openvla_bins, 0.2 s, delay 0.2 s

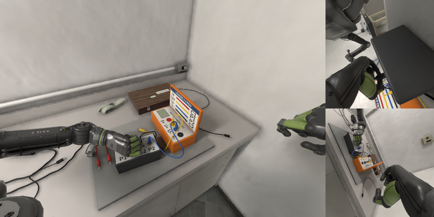R 307 73 306, 4 37 93, -79 -55 26, 14, tips 17 27 106, 17 68 108, 6 44 74, -10 40 66, -21 39 60. L -81 135 527, 77 -10 63, -59 -51 63, 1, tips 16 -35 106, 19 -56 108, 7 -45 61, -11 -44 55, -22 -42 50. Base. Camera 1439, 0 -78 -63

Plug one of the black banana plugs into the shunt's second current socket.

128 128 128 128 128 128 37 128 128 128 128 128 128 128 128 128 128 128 128 128 128 128 128 131 130 124 128 129 0 129 125 126 129 130 126 128 128 128 128 128 128 128 128 128 128 128 128
